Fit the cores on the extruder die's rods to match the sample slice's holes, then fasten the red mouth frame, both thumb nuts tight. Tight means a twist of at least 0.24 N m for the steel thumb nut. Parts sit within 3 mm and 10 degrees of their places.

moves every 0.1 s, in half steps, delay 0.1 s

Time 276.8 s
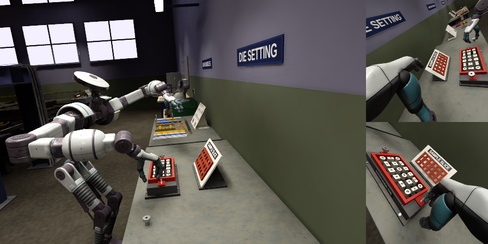C513 R445637518500600500586500550046t522525653i533591654m509591655e312578493 L472585676513598485437519575119t521537638i530348638m505348639e404548809

R496522391500498500500e504496498
R496522391498498501500
R496522391
R495532394498498501500
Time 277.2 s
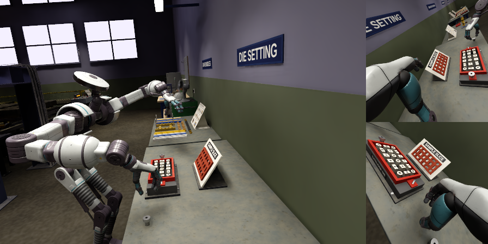C513 R444642495500600501586499552046t522525653i533591654m509591655e312577493 L472585676513598485437519575119t521537638i530348638m505348639e404548809

R496534395
R497538411498498501500
R497542431
R498532462
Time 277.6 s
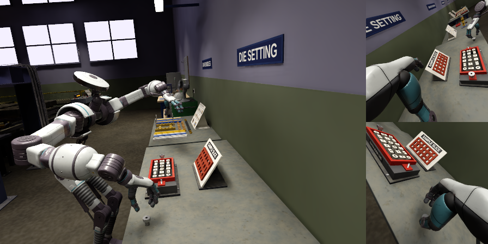C513 R443649475500600501585499553046t522525653i533591654m509591655e317580493 L472585676513598485437519575119t521537638i530348638m505348639e404548809

R500516487
R500504500
hold
hold
